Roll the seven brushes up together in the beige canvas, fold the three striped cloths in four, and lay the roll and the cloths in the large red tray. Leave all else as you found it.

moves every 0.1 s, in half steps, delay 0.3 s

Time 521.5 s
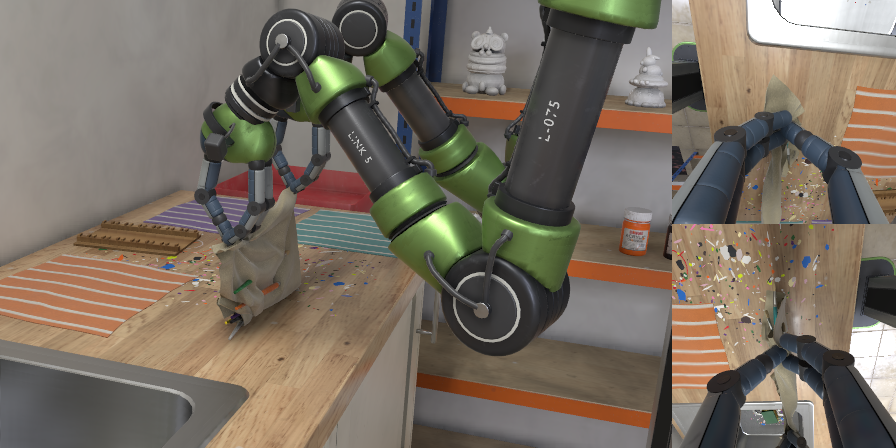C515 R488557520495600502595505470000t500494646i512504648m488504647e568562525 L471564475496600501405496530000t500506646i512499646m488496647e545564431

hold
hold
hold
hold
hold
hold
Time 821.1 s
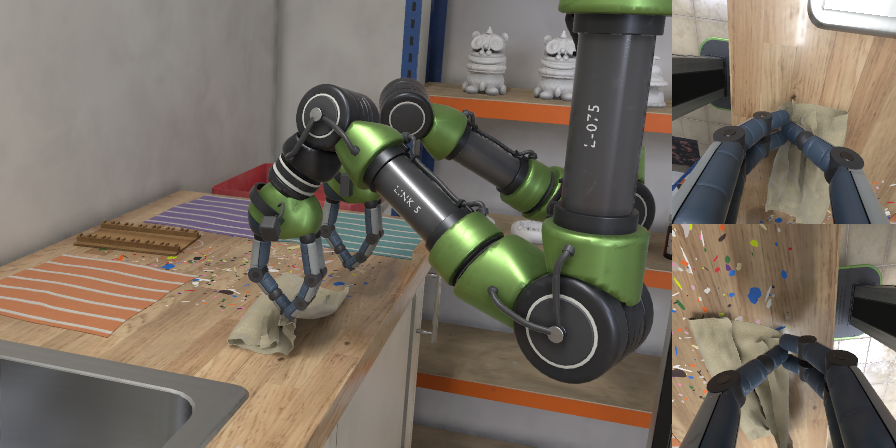C515 R509587526502600499595498470000t500495645i512504646m488504646e604564530 L489586474509600497404509526000t500506645i512497647m488497647e560565419

R478508493500496500500i500503500 L518516497502500506500
R480510495 L518518497503502508500
R482510495 L518520497
R484510497500498500500 L516522497502500506500
R488510497 L516524499
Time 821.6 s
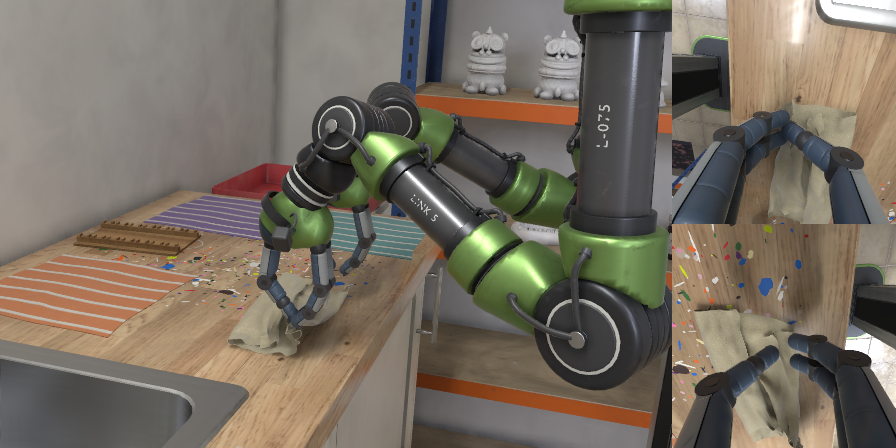C515 R504589525502600499596498472009t500486645i512513646m488513646e600564529 L492589473505600498404505526000t500506645i512497647m488497647e564564415

R490510497500498500500 L514524499
R492510497 L514524497
R492510499500498502500 L512524497
R494510498500498502500 L510522497
R496508498 L510518499
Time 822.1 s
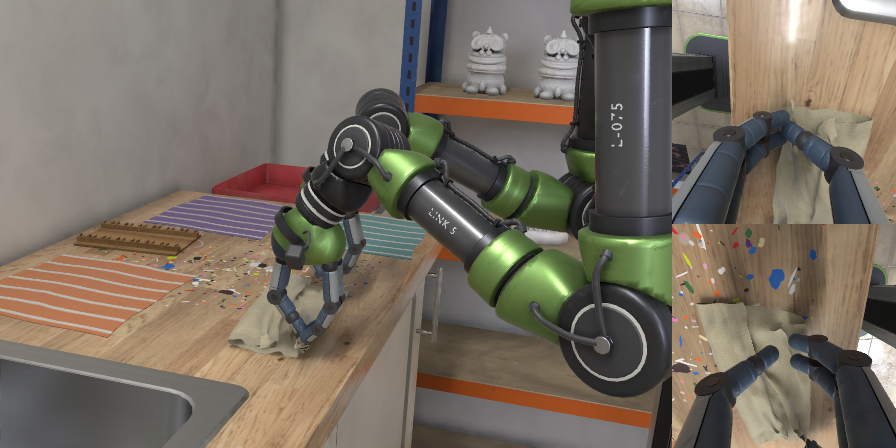C515 R501591524502600499596498473009t500486645i512513646m488513646e597565529 L495594473502600499404502526000t500506645i512497647m488497647e568563410

R498506498500498500500 L508516499
R500504500 L506512500
hold
hold
R502500500
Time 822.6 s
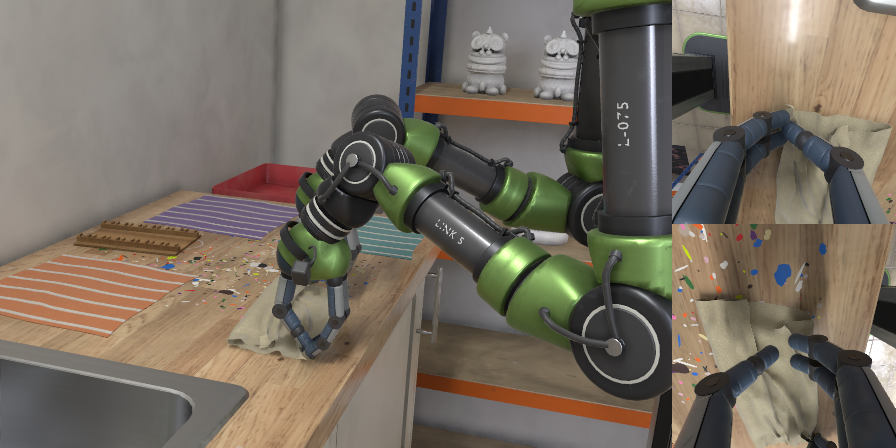C515 R499593524502600499597498475009t500486645i512513646m488513646e597565529 L496598473502600499404502526000t500506645i512497647m488497647e570563408

hold
hold
hold
hold
hold
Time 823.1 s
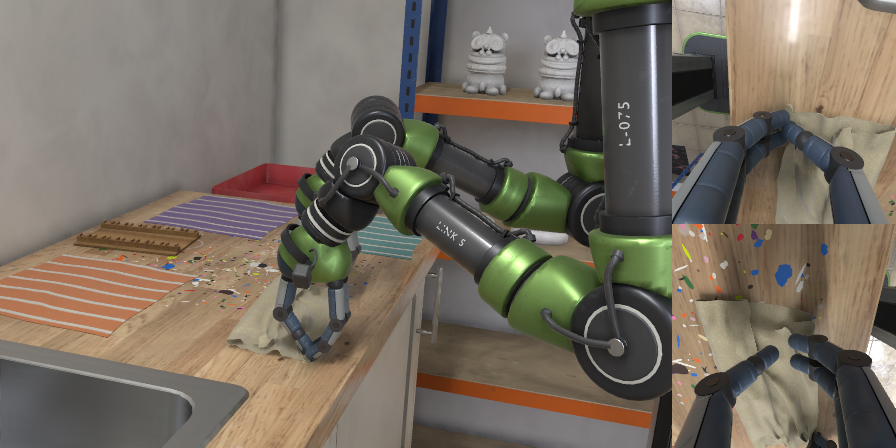C515 R499594524502600499597498475009t500486645i512513646m488513646e597565529 L497599473502600499404502526000t500506645i512497647m488497647e570562408

hold
hold
hold
hold
hold
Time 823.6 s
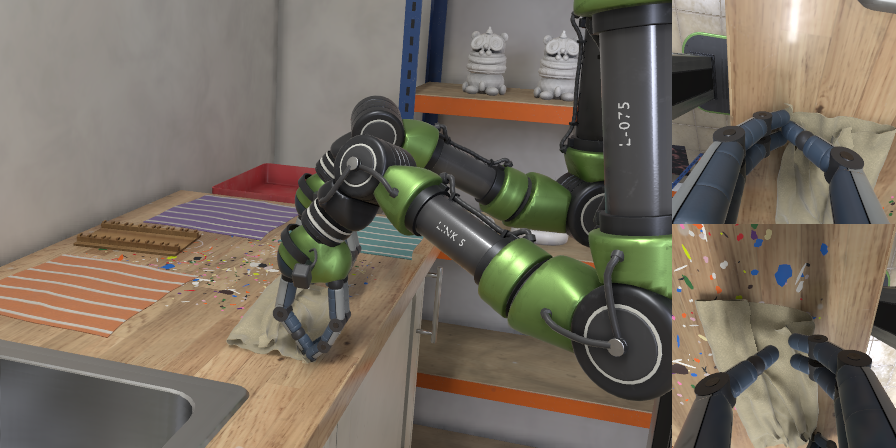C515 R499594524502600499597498475009t500486645i512513646m488513646e597565529 L497599473502600499404502526000t500506645i512497647m488497647e570562408

hold
hold
hold
hold
hold
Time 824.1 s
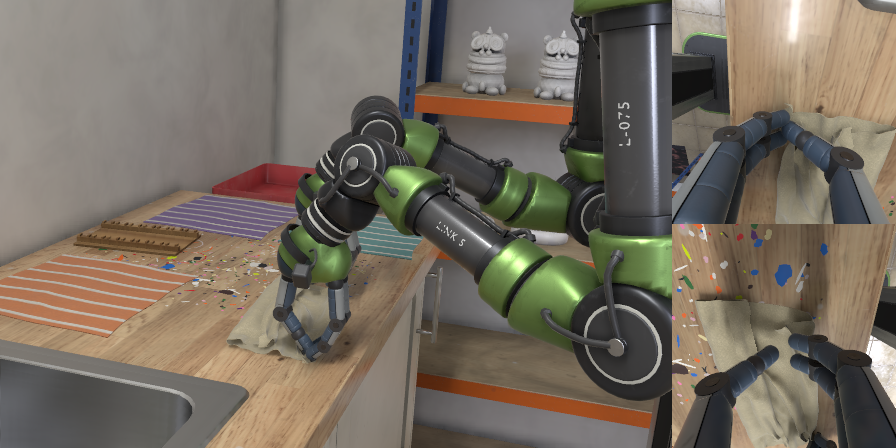C515 R499594524502600499597498475009t500486645i512513646m488513646e597565529 L496599473502600499404502526000t500506645i512497647m488497647e570562408

hold
hold
hold
hold
hold
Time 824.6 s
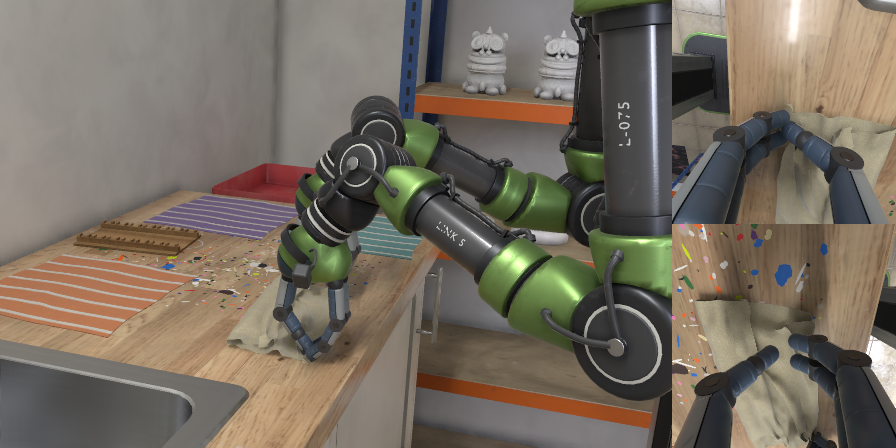C515 R499594524502600499597498475009t500486645i512513646m488513646e597565529 L496599473502600499404502526000t500506645i512497647m488497647e570562408

hold
hold
hold
hold
hold
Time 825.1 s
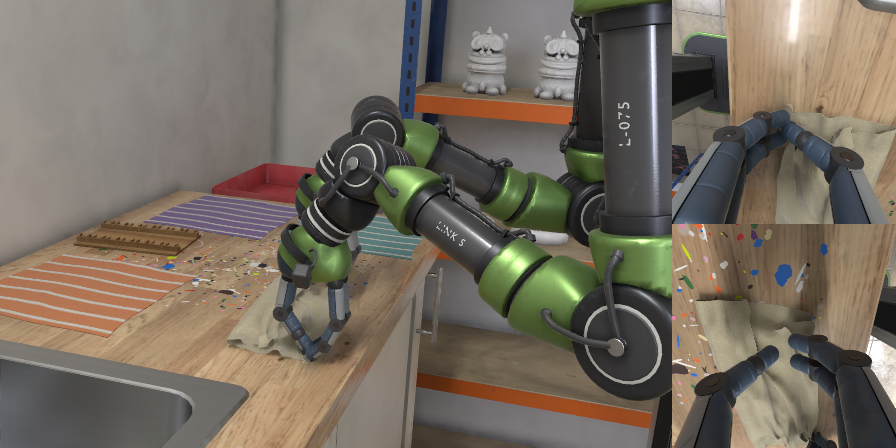C515 R499594524502600499597498475009t500486645i512513646m488513646e597565529 L496599473502600499404502526000t500506645i512497647m488497647e570562408

hold
hold
hold
hold
hold
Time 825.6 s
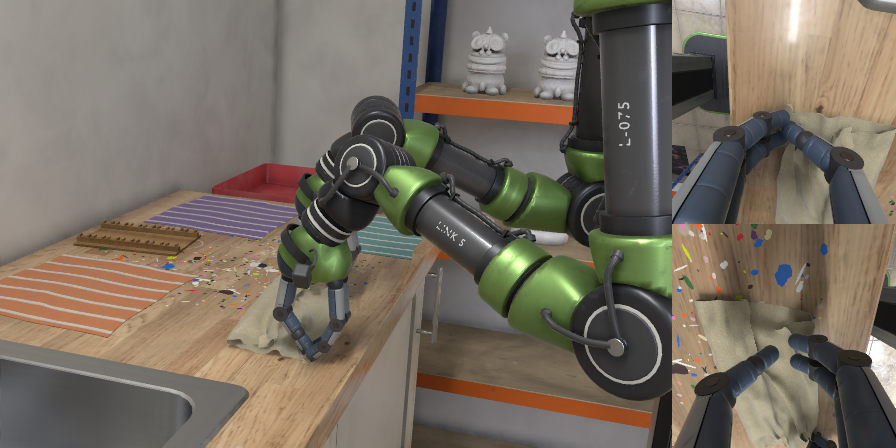C515 R499594524502600499597498475009t500486645i512513646m488513646e597565529 L496599473502600499404502526000t500506645i512497647m488497647e570562408

hold
hold
hold
hold
hold
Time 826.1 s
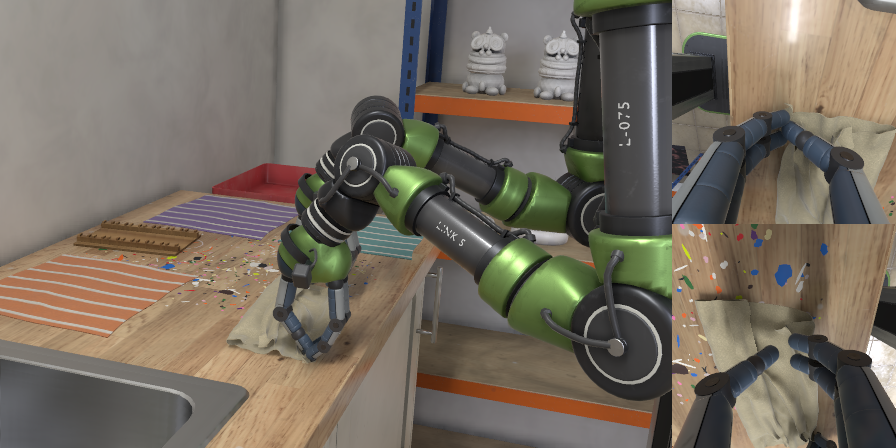C515 R499594524502600499597498475009t500486645i512513646m488513646e597565529 L496599473502600499404502526000t500506645i512497647m488497647e570562408

hold
hold
hold
hold
hold
